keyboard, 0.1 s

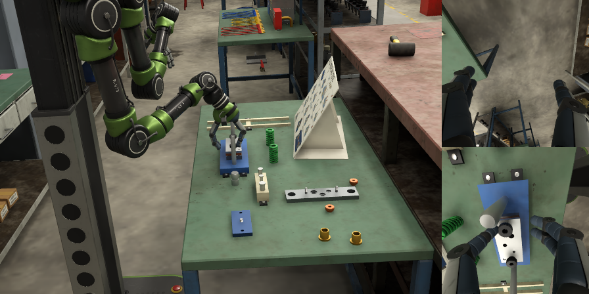R -23 737 1644, 0 100 1, -100 0 1, 53, tips 0 -37 146, 12 33 146, -12 33 147. L -320 568 2187, -6 99 15, -91 -12 40, 126, tips 0 75 145, 12 -74 147, -12 -74 147. Base. Camera 822, -3 41 91, 100 6 0

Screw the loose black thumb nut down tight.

R> a9 s2 x3
